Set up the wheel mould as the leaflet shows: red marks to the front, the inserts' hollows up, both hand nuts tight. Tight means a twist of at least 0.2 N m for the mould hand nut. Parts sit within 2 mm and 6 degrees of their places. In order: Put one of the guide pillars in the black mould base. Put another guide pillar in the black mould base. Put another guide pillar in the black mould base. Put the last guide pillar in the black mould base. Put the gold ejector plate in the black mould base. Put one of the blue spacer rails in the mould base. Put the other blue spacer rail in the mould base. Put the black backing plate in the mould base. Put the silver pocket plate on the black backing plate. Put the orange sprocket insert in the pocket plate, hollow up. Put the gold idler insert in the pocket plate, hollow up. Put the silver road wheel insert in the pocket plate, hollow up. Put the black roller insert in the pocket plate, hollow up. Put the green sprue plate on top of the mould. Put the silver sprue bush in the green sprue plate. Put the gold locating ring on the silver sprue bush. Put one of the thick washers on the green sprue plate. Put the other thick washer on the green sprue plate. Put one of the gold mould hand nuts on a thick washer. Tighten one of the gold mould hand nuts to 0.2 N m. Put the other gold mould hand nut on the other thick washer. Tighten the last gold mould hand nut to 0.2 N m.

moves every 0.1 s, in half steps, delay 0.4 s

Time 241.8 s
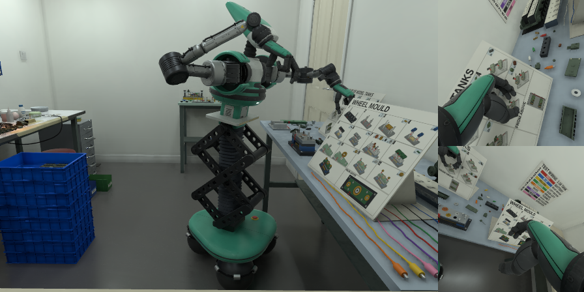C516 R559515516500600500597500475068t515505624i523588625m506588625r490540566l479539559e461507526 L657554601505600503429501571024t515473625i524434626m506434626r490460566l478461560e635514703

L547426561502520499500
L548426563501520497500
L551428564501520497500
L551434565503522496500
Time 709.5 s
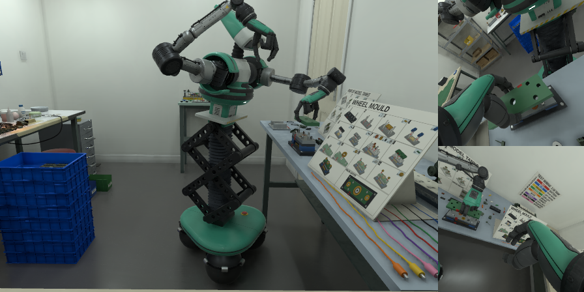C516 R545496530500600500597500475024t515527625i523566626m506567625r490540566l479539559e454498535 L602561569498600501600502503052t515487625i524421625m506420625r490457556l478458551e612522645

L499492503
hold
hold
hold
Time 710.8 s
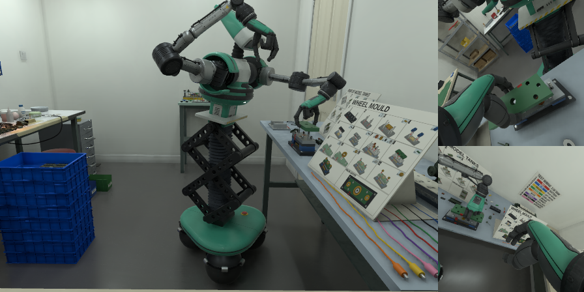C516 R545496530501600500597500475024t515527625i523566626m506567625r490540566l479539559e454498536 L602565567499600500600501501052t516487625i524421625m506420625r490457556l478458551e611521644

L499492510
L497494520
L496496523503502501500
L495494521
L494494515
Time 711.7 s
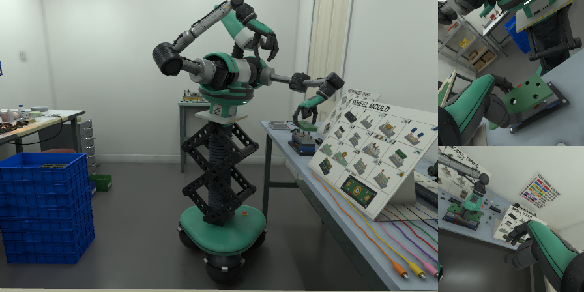C516 R545496530501600500597500475024t515527625i523566626m506567625r490540566l479539559e454498536 L601566572498600501600502500052t516487625i524421625m506420625r490457556l478458551e614523648

L498498501
L498498501
hold
L498494501
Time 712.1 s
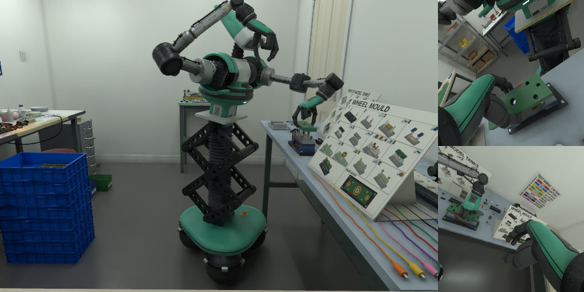C516 R545496530501600500597500475024t515527625i523566626m506567625r490540566l479539559e454498536 L601567572498600501600502500052t515487625i524421625m506420625r490457556l478458551e614524649

hold
hold
hold
hold
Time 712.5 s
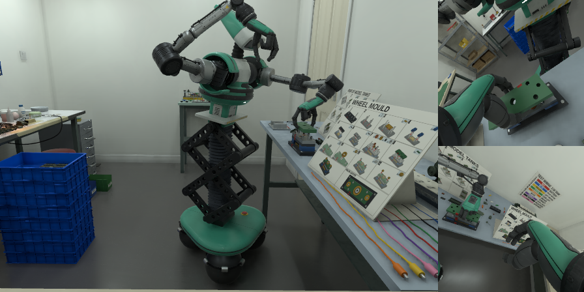C516 R545496530501600500597500475024t515527625i523566626m506567625r490540566l479539559e454498536 L601568572498600501600502500052t515487625i524421625m506420625r490457556l478458551e614524649

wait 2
L498520501e499506503
L498544501e496516502
L501540502e496516500
L500514500e498506501
L498498501
hold
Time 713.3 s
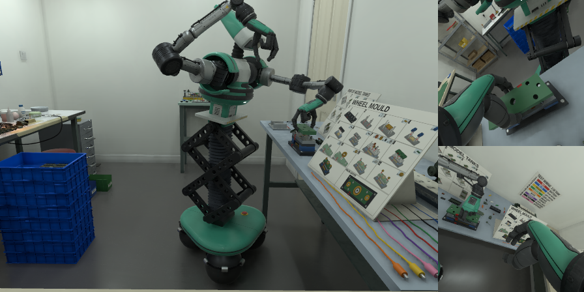C516 R545496530501600500597500475024t515527625i523566626m506567625r490540566l479539559e454498536 L601574572498600501600502500052t516487625i524421625m506420625r490457556l478458551e613526649

Lt501461489m500518495
hold
hold
hold
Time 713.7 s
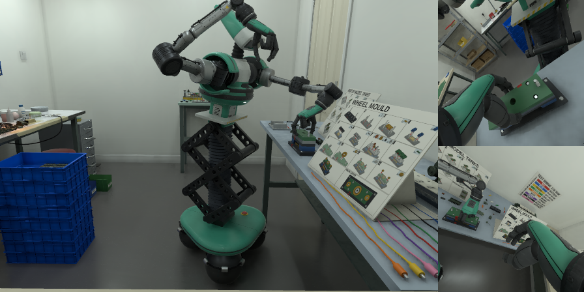C516 R545496530501600500597500475024t515527625i523566626m506567625r490540566l479539559e454498535 L601576572498600501600502500052t515487625i524420625m506420625r490457556l478458551e613527649

hold
L500498500t500480497i499510499m500510498
Lt501500500i500501500m500501500
Lt500501500i500499500m500499500
Lt500501500i500498500m500498500
Lt500501500i500498500m500498500
Lt500502500i500498500m500498500
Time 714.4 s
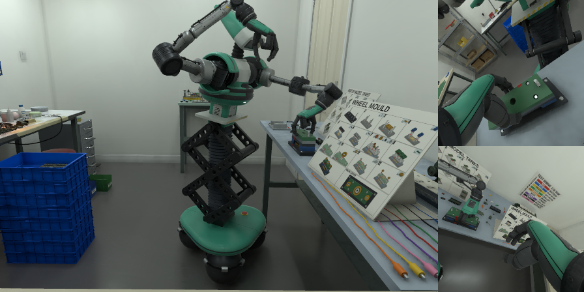C516 R545496530501600500597499475024t515527625i523566626m506567625r490540566l479539559e454498535 L601576572498600501600502500053t515488625i524420626m507420626r490457556l478458551e613528649

Lt500508500i500493500m500493500r500501504l500502503
Lt500506500i500492500m500493500l500501503
Li500496500m500496500r500502507l501502506
Lt499500500l501501503
Lr500500504
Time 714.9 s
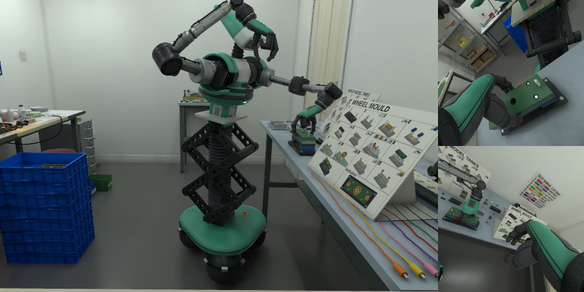C516 R545496530501600500597500475024t515527625i523566626m506567625r490540566l479539559e454498535 L601576572498600501600502500059t516491625i524417626m507417626r490457556l478458551e613527649

Lt500499500r500500502l500500502
Lr500500502
Lr500500502
Lr500500502l501500502
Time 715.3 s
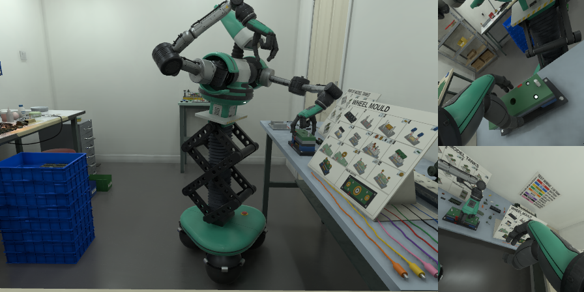C516 R545496530501600500597499475024t515527625i523566626m506567625r490540566l479539559e454498535 L601576572498600501600502500070t515496625i524411626m507411626r490460563l478460556e613527649

hold
hold
L500500500
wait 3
L500480500t500496500i500504500m499506500
L501458502t500490500i500510500m499511500
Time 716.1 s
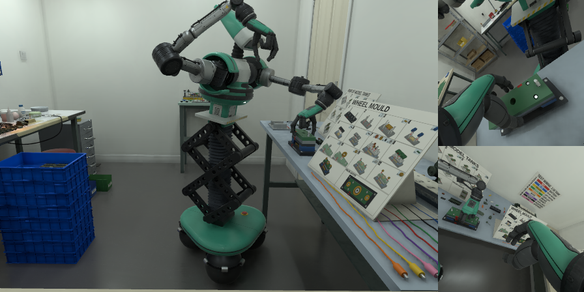C516 R545496530501600500597499475024t515527625i523566626m506567625r490540566l479539559e454498535 L601576572498600501600502500069t515495625i524411626m507411626r490459566l479460559e613527649

L502444508500498500500t500489500i500511500m500512500
L506444519500494500500t500490500i500511500m500511500
L521456550500484500500t500491500i500505500e536486567
L533472582498474501500t500498500i500505500e547496607
L541484601500470500500t500497500e542506627
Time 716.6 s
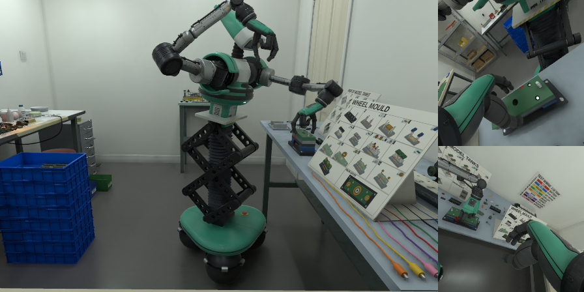C516 R545496530501600500597499475024t515527625i523566626m506567625r490540566l479539559e454498535 L601571572498600501600502500056t515489625i524418626m506419626r490459566l479460559e614525650

L541490605500468500500t500498499i500504499m500502499r500500499e529508628
L541492605501468502500t500492498i499505499m500504498r500500498l500500498e517506627
L542490602501468502500t500499500i500499500m500500499r500501500l500501500e504500625
L540494603501466502500i500498500m500498500e494498622
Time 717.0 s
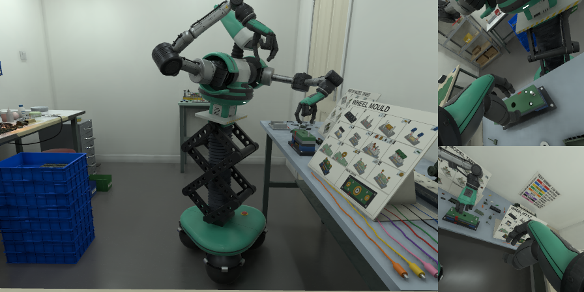C516 R545496530501600500597499475024t515527625i523566626m506567625r490540566l479539559e453498536 L606563585499600500599501514039t515481625i524426626m506428626r490459566l479460559e623524669

L541492605501466502500r500500501
L541494605501468502500m500499501
L543494604502468499500
L542494602502468499500
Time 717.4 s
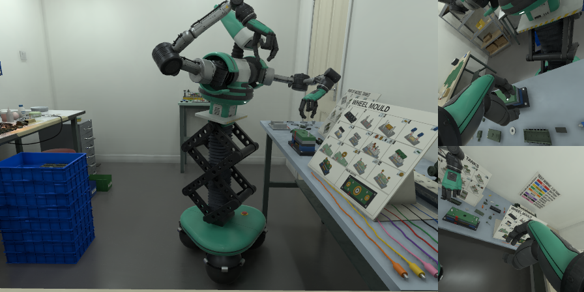C516 R545496530501600500597499475024t515527625i523566626m506567625r490540566l479539559e453498536 L616561607499600499593501538033t515477624i523429625m506430624r490460566l479461559e625524697

L540498603501468502500
L540500603501468502500
L540502603500470500500
L540506603500470500500
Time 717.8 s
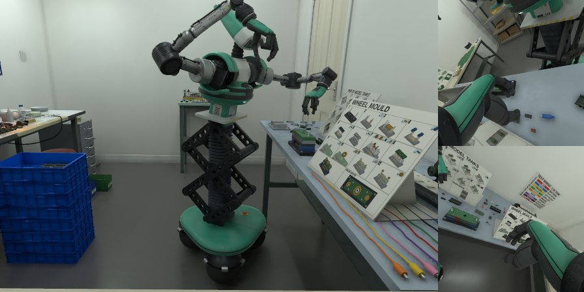C516 R545496530501600500597499475024t515527625i523566626m506567625r490540566l479539559e453498536 L625559629500600499580501559036t515479625i524428625m506428625r490460566l479461559e618522721

L540510603502468499500
L540512603502468499500
L539514602500468500500
L539518602500468500500
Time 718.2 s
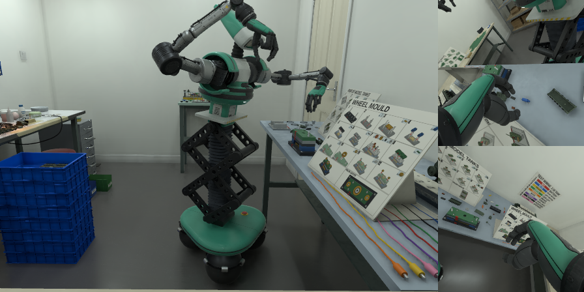C516 R545496530501600500597499475024t515527625i523566626m506567625r490540566l479539559e453498536 L634560652499600499564501577036t515479625i524428625m506428625r490460566l479461559e606517739

L539520602502468499500
L539522602503468501500e463486525
L538524600500470500500
L540526599500470500500
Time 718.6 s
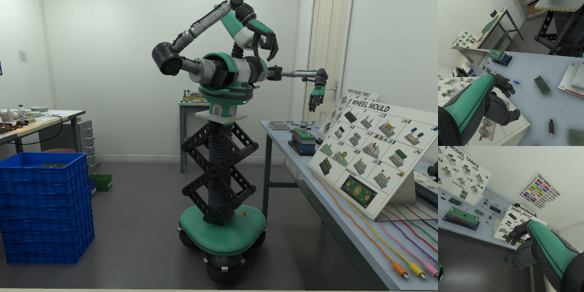C516 R545496530501600500597499475024t515527625i523566626m506567625r490540566l479539559e453498536 L643563673500600499544501590036t515479625i524428625m506428625r490460566l479461559e593510749

L538528600502468499500
L538526600502468499500
L538524600502470499500
L538526600502470499500
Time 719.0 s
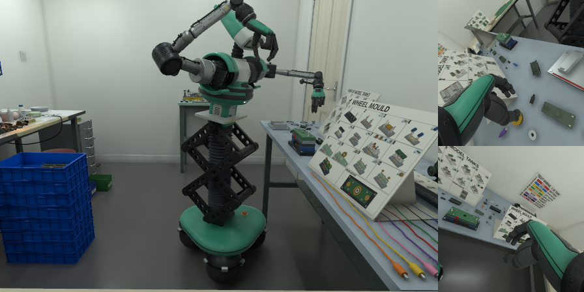C516 R545496530501600500597499475024t515527625i523566626m506567625r490540566l479539559e453498536 L652568695500600499522501598036t515479625i524428625m506428625r490460566l479461559e586508753

L537526598502468499500
L535524590500470500500
L531520579500476500500
L525516562502482499500
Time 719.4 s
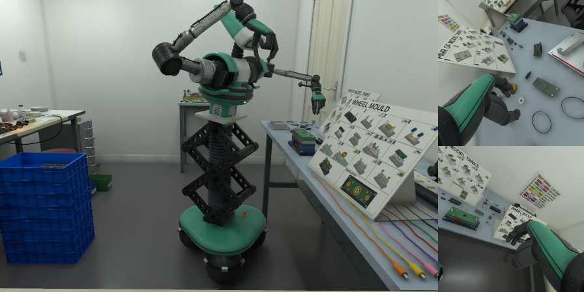C516 R545496530501600500597499475024t515527625i523566626m506567625r490540566l479539559e453498536 L661573717500600500498500600036t515479625i524428625m506428625r490460566l479461559e585507754

L516512542502486499500
L509506520
hold
L500498500
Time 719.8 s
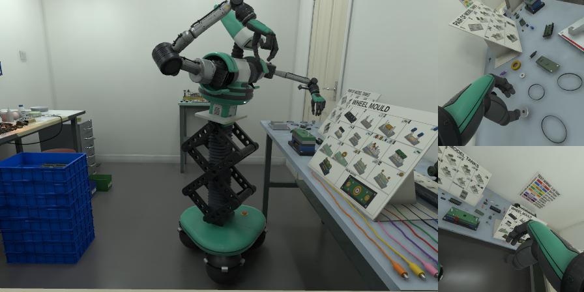C516 R545496530501600500597499475024t515527625i523566626m506567625r490540566l479539559e453498536 L668578735500600499478501598036t515479625i524428625m506428625r490460566l479461559e588509753

hold
hold
hold
hold
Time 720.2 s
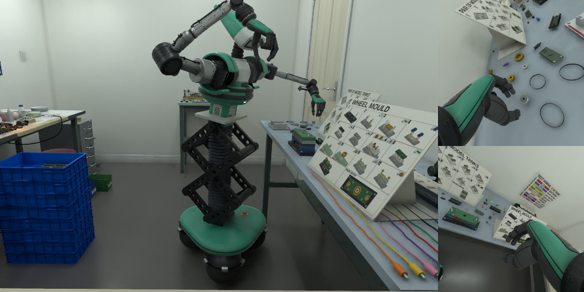C516 R545496530501600500597499475024t515527625i523566626m506567625r490540566l479539559e453498536 L670580739500600500474500596036t515479625i524428625m506428625r490460566l479461559e588510752

L493512490500498500500
L485526481
L483538482
L490542490
L495542496
